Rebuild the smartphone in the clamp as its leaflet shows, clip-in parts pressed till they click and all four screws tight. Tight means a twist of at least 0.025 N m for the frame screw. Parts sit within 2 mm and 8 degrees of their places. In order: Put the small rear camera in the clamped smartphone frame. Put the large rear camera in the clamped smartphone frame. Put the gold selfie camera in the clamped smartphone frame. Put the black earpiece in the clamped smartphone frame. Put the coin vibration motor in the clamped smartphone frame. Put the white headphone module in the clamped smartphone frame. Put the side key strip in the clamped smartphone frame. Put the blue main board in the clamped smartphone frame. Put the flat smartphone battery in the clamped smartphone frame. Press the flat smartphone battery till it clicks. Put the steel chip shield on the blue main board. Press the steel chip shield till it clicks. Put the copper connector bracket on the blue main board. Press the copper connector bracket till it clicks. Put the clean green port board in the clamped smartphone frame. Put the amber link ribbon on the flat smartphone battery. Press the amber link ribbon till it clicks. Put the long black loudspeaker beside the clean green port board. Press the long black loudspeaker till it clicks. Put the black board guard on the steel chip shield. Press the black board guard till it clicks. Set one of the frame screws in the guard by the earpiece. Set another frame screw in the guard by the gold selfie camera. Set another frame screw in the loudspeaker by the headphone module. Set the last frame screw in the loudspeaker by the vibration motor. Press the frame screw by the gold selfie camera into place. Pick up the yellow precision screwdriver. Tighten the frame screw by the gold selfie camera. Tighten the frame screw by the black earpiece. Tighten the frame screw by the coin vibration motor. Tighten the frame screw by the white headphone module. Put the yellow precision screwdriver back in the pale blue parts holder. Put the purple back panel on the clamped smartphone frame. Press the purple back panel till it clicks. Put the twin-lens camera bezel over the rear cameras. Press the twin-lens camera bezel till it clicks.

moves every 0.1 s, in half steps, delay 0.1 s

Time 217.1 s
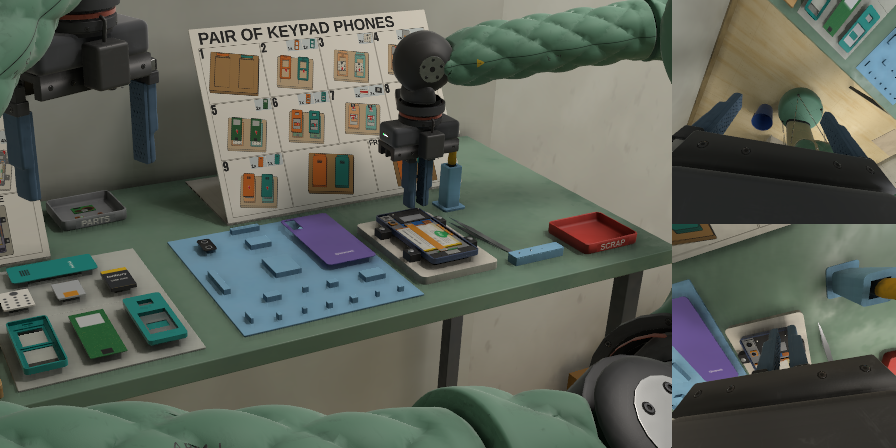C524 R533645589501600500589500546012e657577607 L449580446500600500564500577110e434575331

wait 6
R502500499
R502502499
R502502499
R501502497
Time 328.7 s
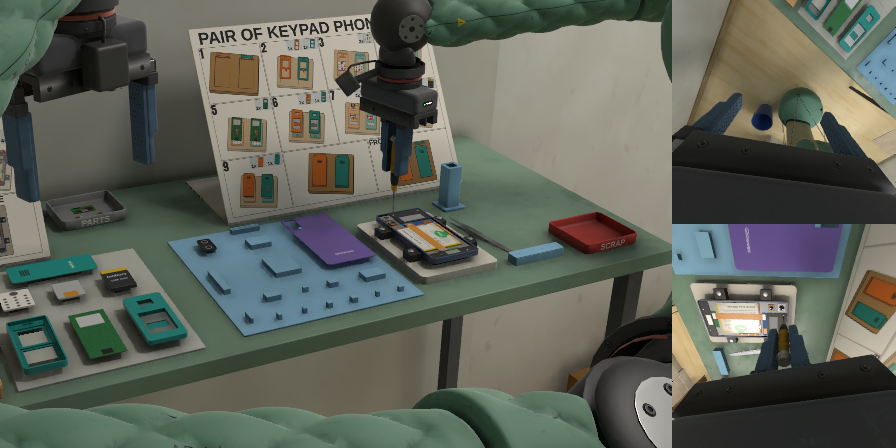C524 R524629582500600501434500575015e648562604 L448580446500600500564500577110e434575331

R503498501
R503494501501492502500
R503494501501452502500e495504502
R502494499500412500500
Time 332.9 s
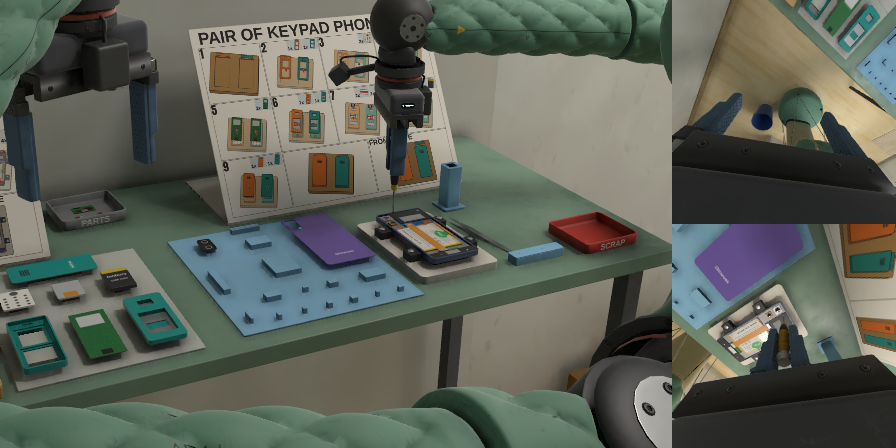C524 R524629583501600501483500599015e647583610 L449580446500600500564500577110e434575331

R504496498
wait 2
R502498499
R502500499
hold
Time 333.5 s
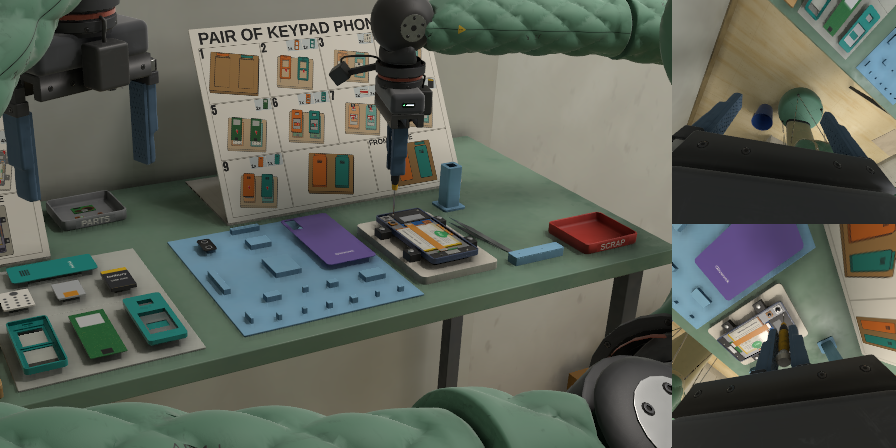C524 R524629583500600500483500599015e647584610 L448580446500600500564500577110e434575331

R502500499
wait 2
R502504499
R502506499500508500500
R502506499500542500500
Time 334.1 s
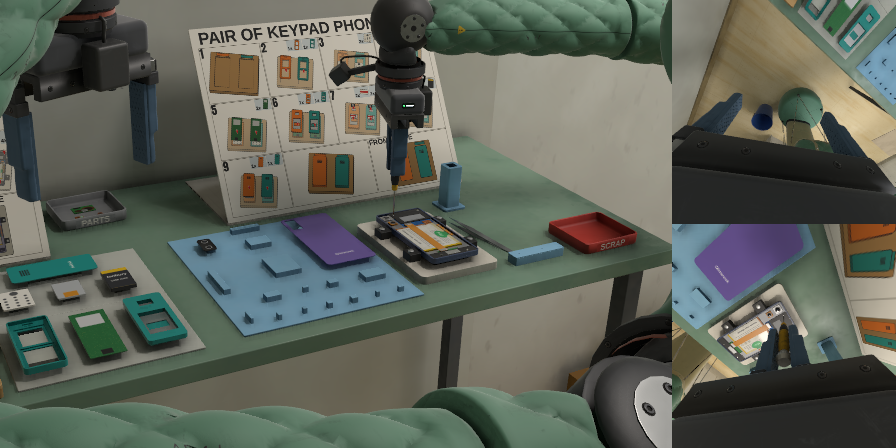C524 R524629583500600501484500599015e647584610 L448580446500600500564500577110e434575331

R502506499500578500500e491496500
R502506499500596500500
R502506499500600500500
R503506501500602500500e496494500
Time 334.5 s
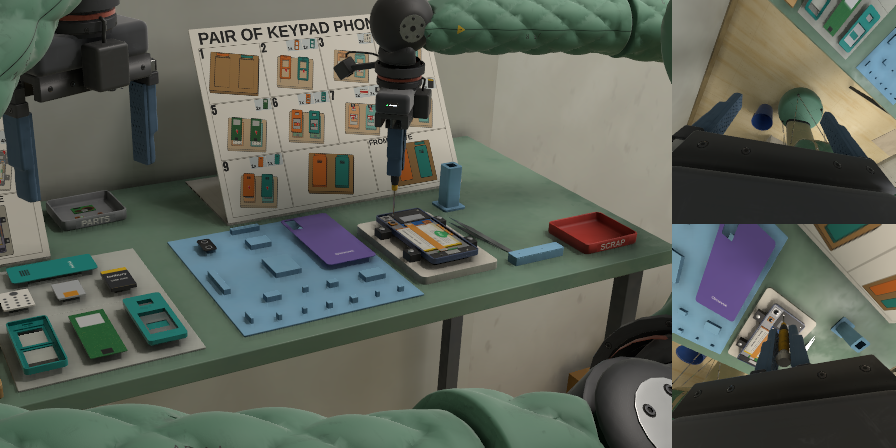C524 R524629582501600500540499591015e647582610 L448580446500600500564500577110e434575331

R503506501498602501500
R503506501501602502500e497492499
R504506500501600502500
R504506498500600500500e496496500
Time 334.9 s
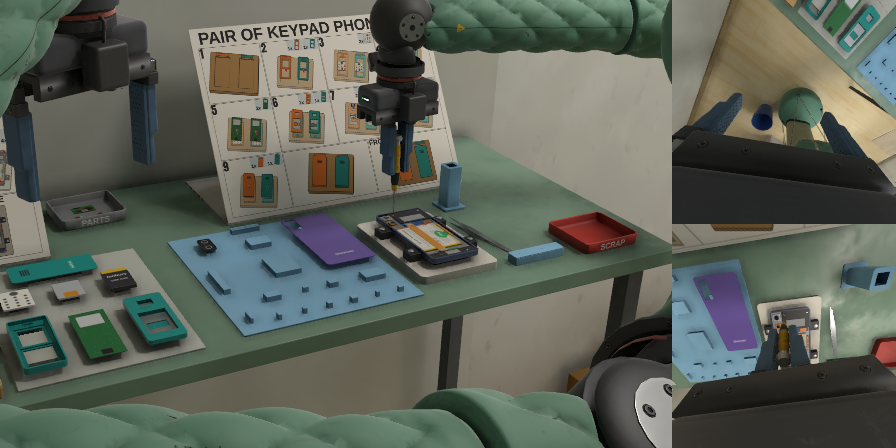C524 R524629582500600499595500530015e648580610 L448580446500600500564500577110e434575331

R502506499500600500500
R502506499500602500500e493490499
R503506501500594500500
R504506500500560500500
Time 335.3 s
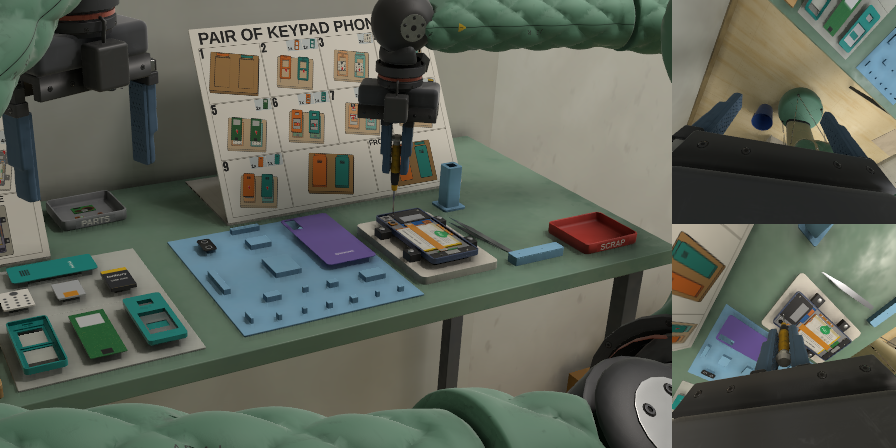C524 R524629582500600499594500466015e648578609 L448580446500600500564500577110e434575331

hold
hold
hold
hold
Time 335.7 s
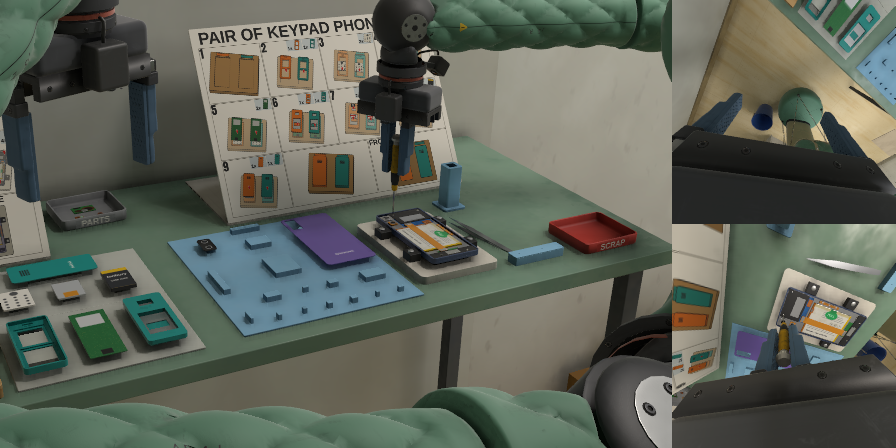C524 R524629582499600499587500450015e648578609 L448580446500600500564500577110e434575331

hold
R502500499
R502496499
R503494501
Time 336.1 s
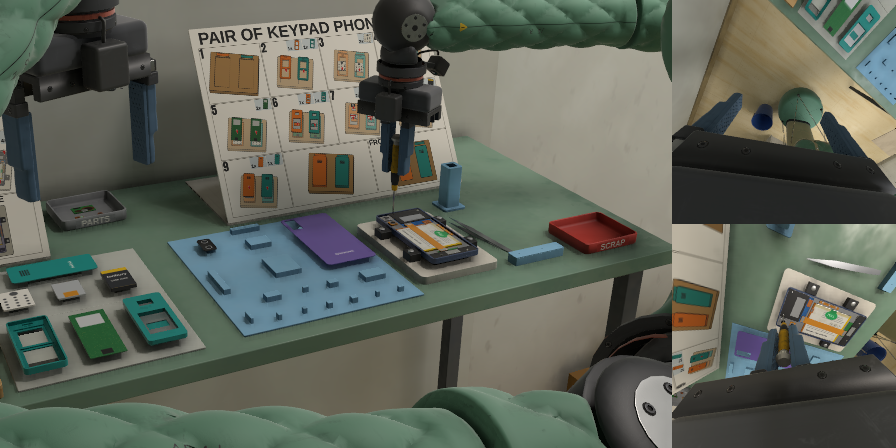C524 R524629582500600499587500450015e648578609 L448580446500600500564500577110e434575331

hold
R504496498
hold
R502500499
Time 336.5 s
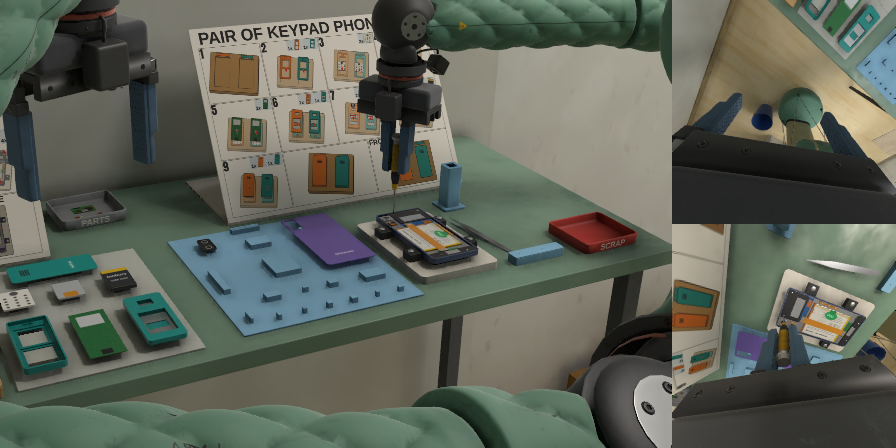C524 R525629583500600499587500450015e648578609 L449580446500600500564500577110e434575331

R502502499
hold
hold
hold
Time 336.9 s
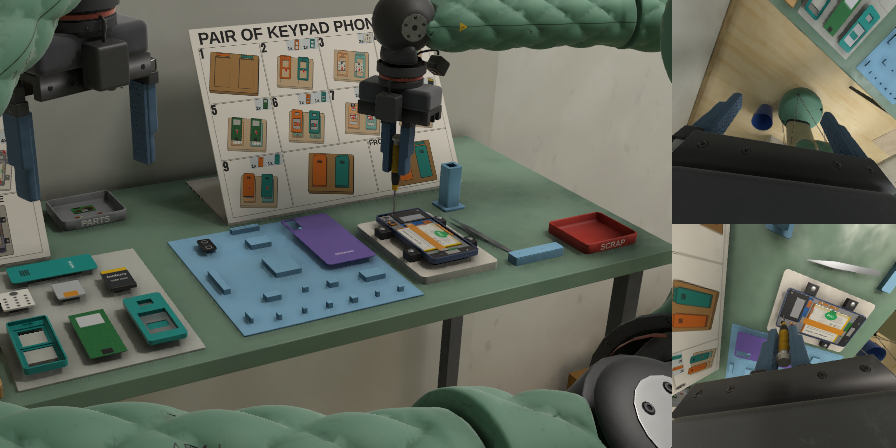C524 R525629583500600499587500450015e648578609 L448580446500600500564500577110e434575331

R502498499
R502496499
hold
hold
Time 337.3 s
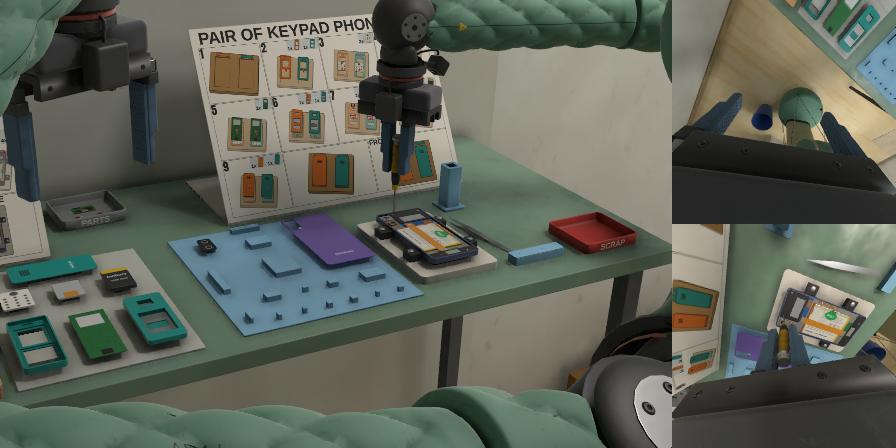C524 R525629583500600499587500450015e648578609 L448580446500600500564500577110e434575331

R501498497
R501500497
R502500499
hold
hold
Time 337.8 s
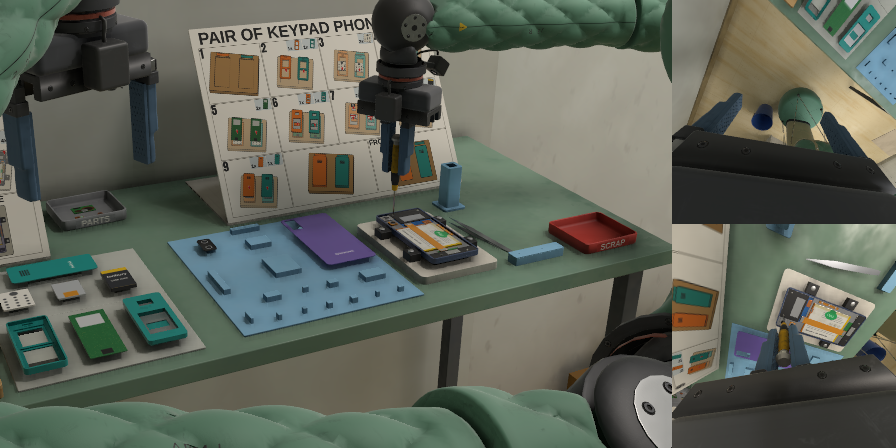C524 R524629582500600499587500450015e648578609 L448580446500600500564500577110e434575331

R502502499
R502504499502508499500
R502506499502542499500e488492499
R502506499500580500500
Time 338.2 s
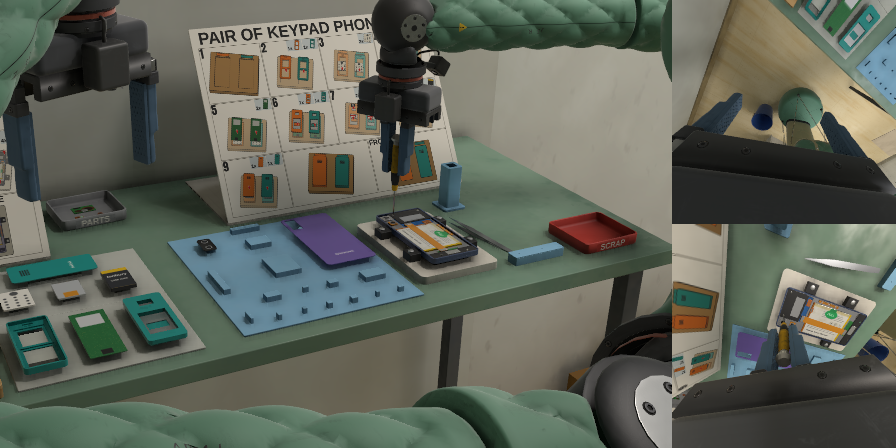C524 R524629582500600500579500439015e648577609 L448580446500600500564500577110e434575331

R503506501500598500500e493492499
R503506501500598500500
R503506501500602500500e493492499
R503506501500594500500
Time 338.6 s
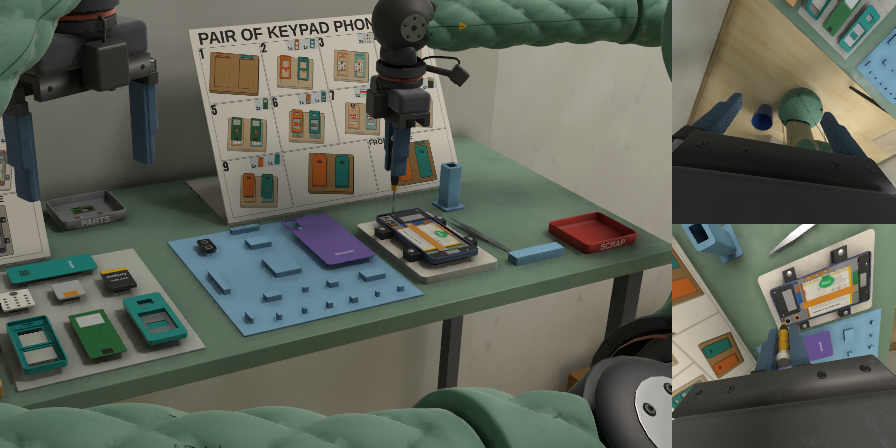C524 R524629582500600499518499402015e648574608 L448580446500600500564500577110e434575331

R503506501500560500500
R503506501502520499500
hold
hold
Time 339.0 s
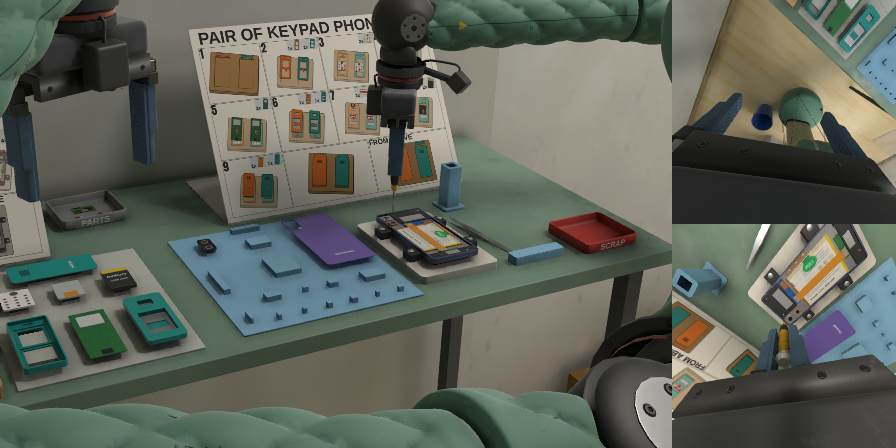C524 R524629582500600500491500400015e648574608 L448580446500600500564500577110e434575331

R504500498
R504496498
R504494500
hold
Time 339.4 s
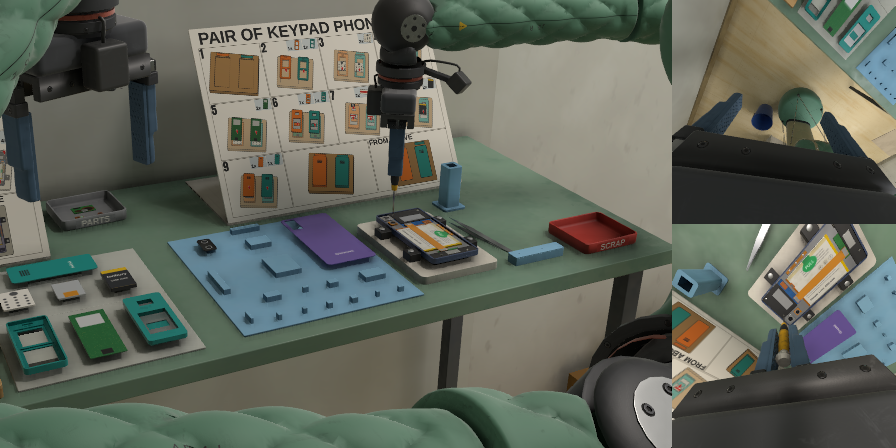C524 R524629583500600500491500400015e649574608 L448580446500600500564500577110e434575331

R502496499
R501498497
R502500499e491494500
R502502499
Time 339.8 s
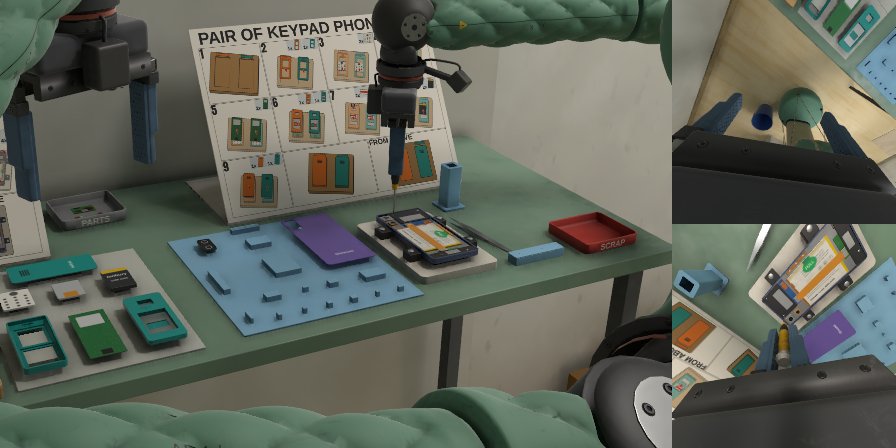C524 R524629583500600500491500400015e649573608 L448580446500600500564500577110e434575331

hold
hold
R502500499498500501500
hold
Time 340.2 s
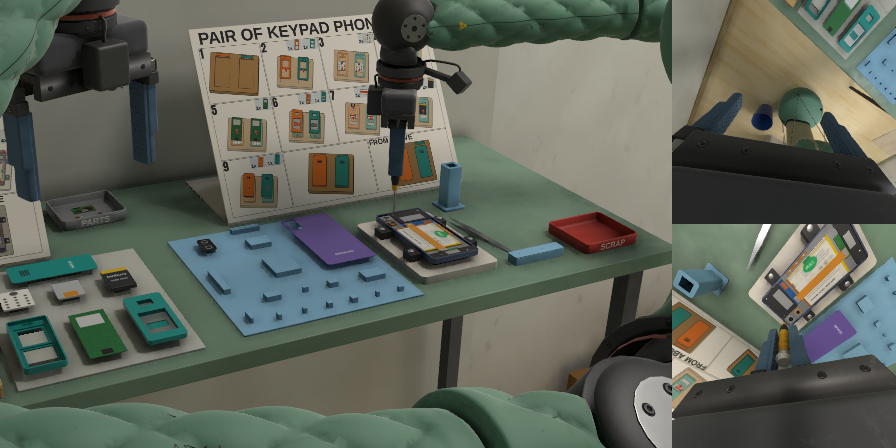C524 R524629583500600500491500400015e649573608 L448580446500600500564500577110e434575331

hold
R502498499
R501496497501500502500
hold
R502496499
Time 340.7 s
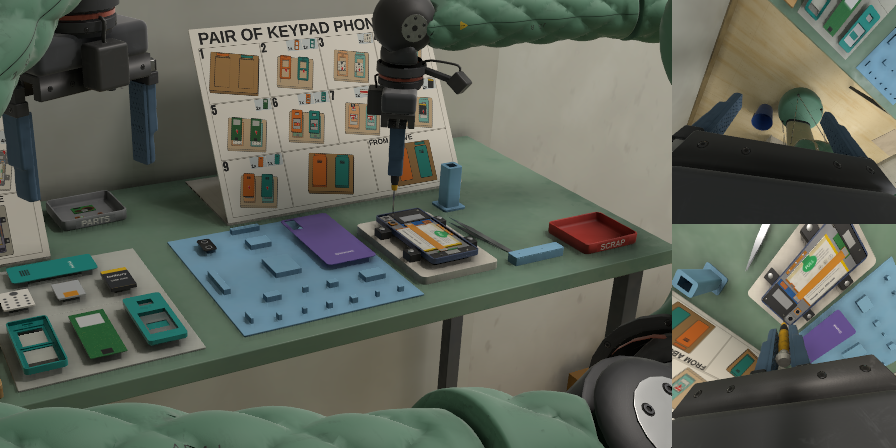C524 R524629582499600500491500400015e649573608 L448580446500600500564500577110e434575331

R503498501
R502500499
R502500499
hold
hold
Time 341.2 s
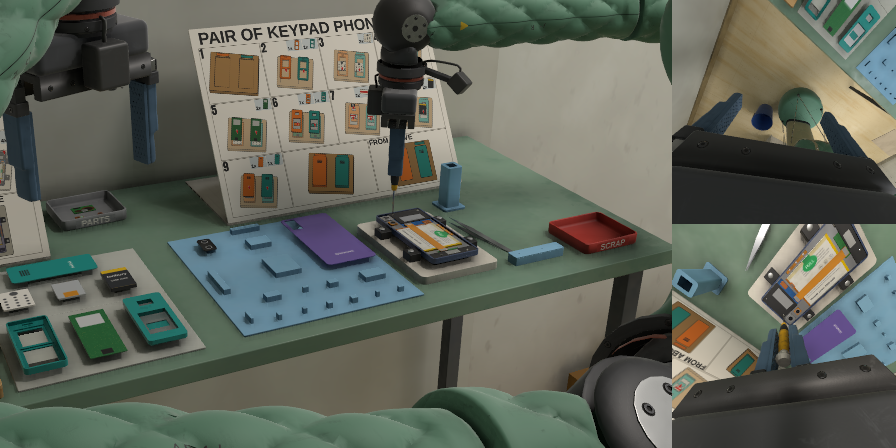C524 R524629582499600500491500400015e649573608 L448580446500600500564500577110e434575331

hold
R502502499
R502504499500508500500
R502506499500542500500
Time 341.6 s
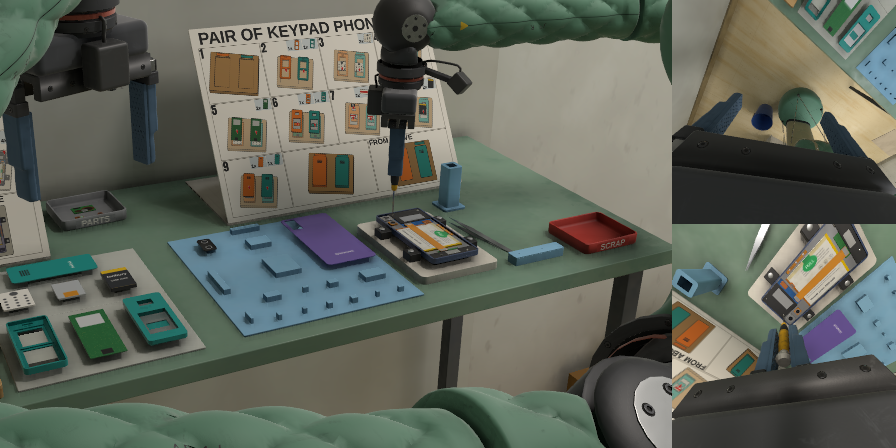C524 R524629582499600500490500400015e649573608 L448580446500600500564500577110e434575331

R502506499500578500500e491492500
R502506499500594500500
R502506499500602500500
R502506499500600500500e488488497
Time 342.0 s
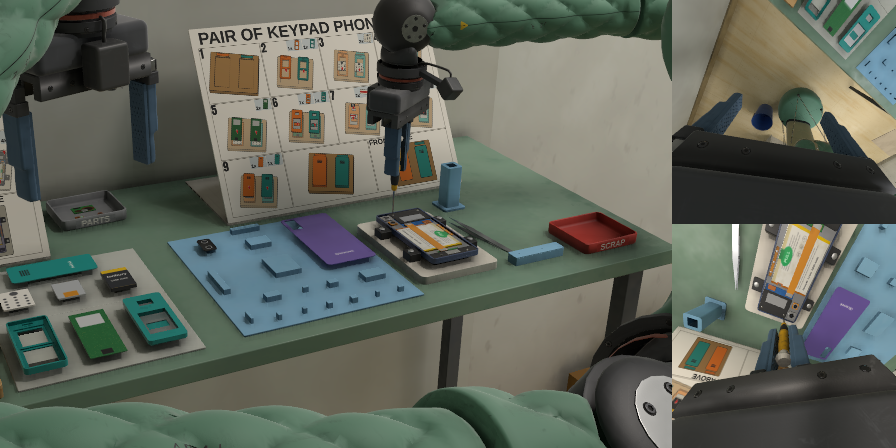C524 R524629582499600500430500429015e649571607 L448580446500600500564500577110e434575331

R503506501500594500500
R504506500500558500500
R504506498500520500500
hold
